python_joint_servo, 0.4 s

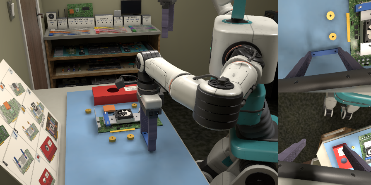R joints 145 38 -106 106 -44 98 -115, 339 -155 1126, 0 0 -100, 0 100 0, 128. L joints 111 80 -108 135 -85 89 82, 310 312 882, 0 0 -100, 46 -89 0, 89. Torso joints 298. Base. Camera 137 1061 1393, 24 -88 -41, -97 -26 0
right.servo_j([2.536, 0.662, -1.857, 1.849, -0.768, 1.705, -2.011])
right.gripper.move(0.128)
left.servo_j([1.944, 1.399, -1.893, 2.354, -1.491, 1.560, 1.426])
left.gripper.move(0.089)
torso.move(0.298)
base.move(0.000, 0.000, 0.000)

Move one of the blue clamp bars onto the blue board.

left.servo_j([1.928, 1.401, -1.901, 2.356, -1.512, 1.544, 1.427])
left.gripper.move(0.077)
